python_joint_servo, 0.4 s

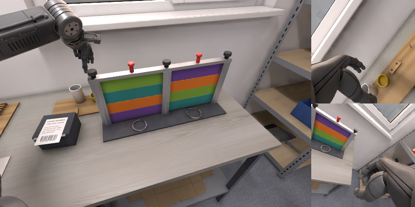R joints 145 67 -109 117 99 -81 41, 443 -258 323, 0 0 -100, 99 15 0, 21, tips 13 22 104, 20 56 105, 6 57 106, -8 34 55, -18 33 50. L joints 134 67 -124 94 74 -77 50, 543 450 226, -6 10 -99, -89 -46 1, 63, tips 12 -2 105, 20 -77 105, 5 -77 105, -8 -34 56, -18 -33 50. Torso joints 571. Base. Head 20 41. Camera 132 29 498, 71 25 -66, 34 -94 0
right.servo_j([2.530, 1.176, -1.911, 2.044, 1.720, -1.407, 0.715])
right.gripper.move(0.021)
right.move_thumb(0.013, 0.022, 0.104)
right.move_index(0.020, 0.056, 0.105)
right.move_middle(0.006, 0.057, 0.106)
right.move_ring(-0.008, 0.034, 0.055)
right.move_little(-0.018, 0.033, 0.050)
left.servo_j([2.330, 1.178, -2.157, 1.644, 1.287, -1.345, 0.868])
left.gripper.move(0.063)
left.move_thumb(0.012, -0.002, 0.105)
left.move_index(0.020, -0.077, 0.105)
left.move_middle(0.005, -0.077, 0.105)
left.move_ring(-0.008, -0.034, 0.056)
left.move_little(-0.018, -0.033, 0.050)
torso.move(0.571)
base.move(0.000, 0.000, 0.000)
head.move(0.343, 0.722)

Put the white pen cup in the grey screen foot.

right.gripper.move(0.022)
left.servo_j([2.175, 1.161, -2.222, 1.419, 1.167, -1.301, 1.003])
left.gripper.move(0.062)
left.move_middle(0.005, -0.078, 0.105)
left.move_ring(-0.008, -0.034, 0.055)
left.move_little(-0.017, -0.033, 0.050)
